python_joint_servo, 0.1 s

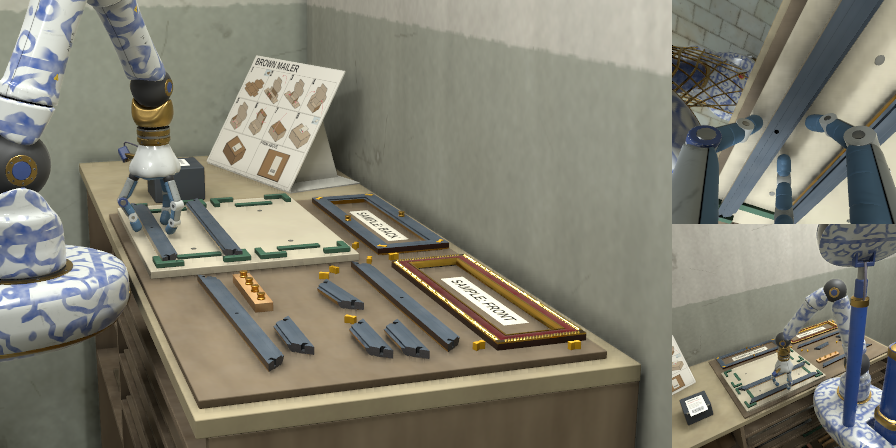R joints -11 16 34 130 -13 37 55, 310 233 50, 0 3 -100, 100 0 0, 56, tips 0 -36 147, 31 18 147, -32 18 147. Torso joints 518. Base. Camera 27 -1766 554, 29 92 -25, 95 -30 0
arm.servo_j([-0.200, 0.272, 0.591, 2.264, -0.220, 0.641, 0.952])
arm.gripper.move(0.056)
arm.move_thumb(0.000, -0.036, 0.147)
arm.move_index(0.031, 0.018, 0.147)
arm.move_middle(-0.032, 0.018, 0.147)
torso.move(0.518)
base.move(0.000, 0.000, 0.000)

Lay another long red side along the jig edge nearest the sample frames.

arm.servo_j([-0.197, 0.267, 0.594, 2.262, -0.215, 0.647, 0.948])
arm.gripper.move(0.055)
arm.move_thumb(0.000, -0.035, 0.147)
arm.move_middle(-0.031, 0.018, 0.147)
